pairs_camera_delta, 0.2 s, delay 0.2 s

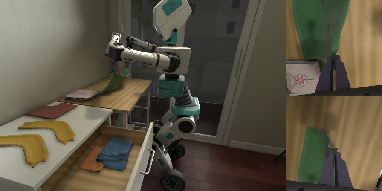R -160 -282 1400, -16 92 36, 96 23 -17, 4. L -236 -178 1110, -16 92 37, 96 23 -17, 6. Base. Camera 1163, 3 -94 -34

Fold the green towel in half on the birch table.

R: position x=+2 y=-3 z=+1 rotation rx=+0.1 ry=+0.1 rz=-0.1 grip=-3 | L: position x=+1 y=-2 z=-1 rotation rx=+0.0 ry=+0.0 rz=-0.1 grip=+1
